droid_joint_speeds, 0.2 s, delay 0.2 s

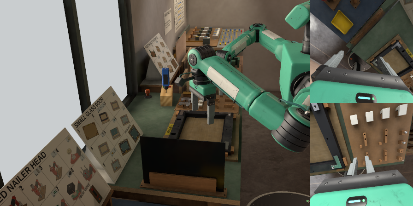R joints 109 66 -114 130 -89 80 62, 436 -293 101, 1 0 -100, 1 -100 0, 24. L joints 118 74 -91 111 -73 111 -106, 462 420 308, -1 0 -100, 56 -83 0, 110. Torso joints 573. Base. Camera 342 1461 821, 25 -88 -41, -97 -25 -6

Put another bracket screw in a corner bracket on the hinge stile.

[0.03, 0.54, 0.06, -0.27, -0.05, 0.21, -0.77, 0.78, 0.00, 0.00, 0.00, 0.00, 0.00, 0.00, 0.00, 0.00, 0.002, 0.000, 0.000, 0.00]
